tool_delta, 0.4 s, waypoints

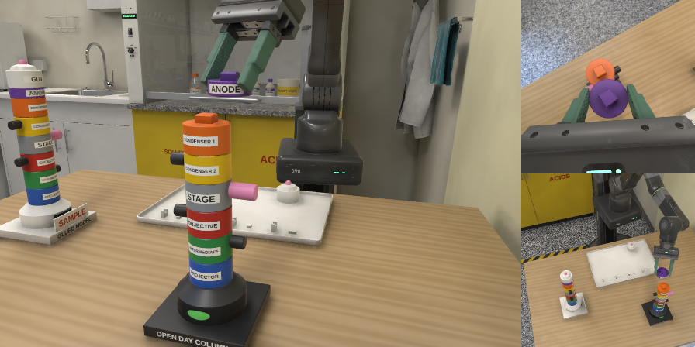R -40 22 486, -37 83 -43, -76 0 65, 54. Base. Camera 331, 0 28 96, 100 -1 0

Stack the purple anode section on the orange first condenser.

R538486536494501510490 B500500500
